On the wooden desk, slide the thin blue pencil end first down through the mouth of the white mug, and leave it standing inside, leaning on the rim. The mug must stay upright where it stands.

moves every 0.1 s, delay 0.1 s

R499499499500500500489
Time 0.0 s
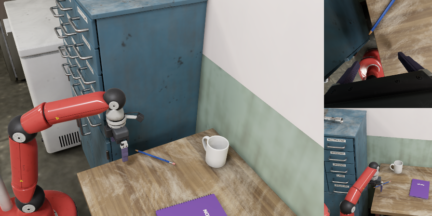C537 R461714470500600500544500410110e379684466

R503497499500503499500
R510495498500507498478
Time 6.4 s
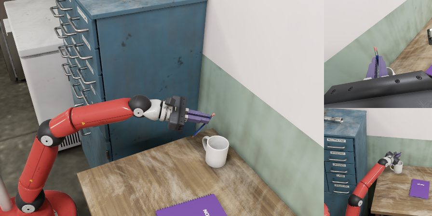C537 R541667459599514492488531406006e402691468

R517490496499498481500
R516491496499498482500
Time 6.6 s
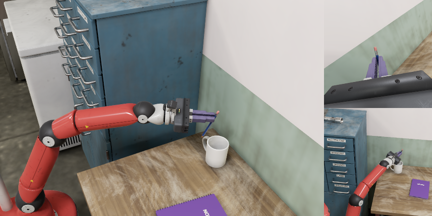C537 R546665459600496494495531405006e404692467

R513493497499499485500
R511495497499499490500
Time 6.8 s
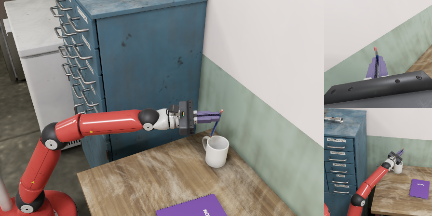C537 R549663458599485495499531405006e407693465

hold
R501498499500500498500
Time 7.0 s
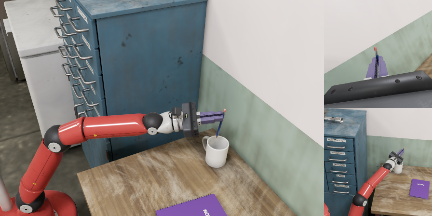C537 R551663457598481495501530405006e409694463

hold
hold
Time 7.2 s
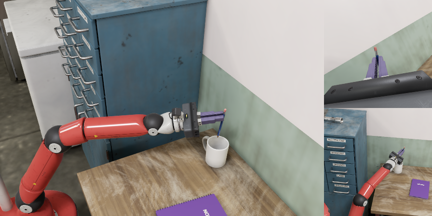C537 R551662457598480495501530405006e409694464

R501513500502500503500
R503528501504499506500
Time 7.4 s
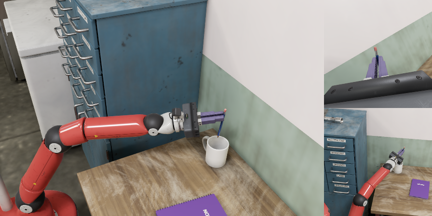C537 R551665457598482495501531405006e409694464

R506538500506498509500
R508542498509498512500
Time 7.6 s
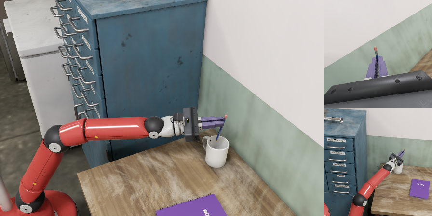C537 R553673458599488495500535406006e408694463

R509541498509498513500
R508536498508498512500
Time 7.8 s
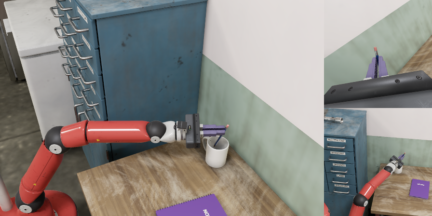C537 R555682457600498496497542409006e410695462

R506528497507499509500
R504522498506499507500
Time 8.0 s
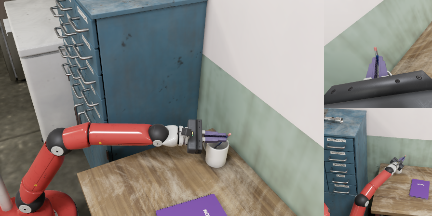C537 R556688457600504497496545411006e411695462

R502515499504499505500
R501508499502499503500
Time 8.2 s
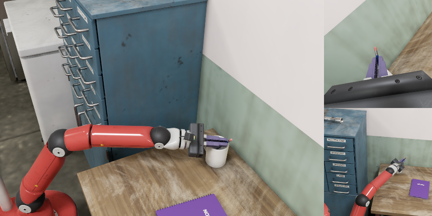C537 R558693456600510498494549413006e412696460

R500503500501500502500
hold
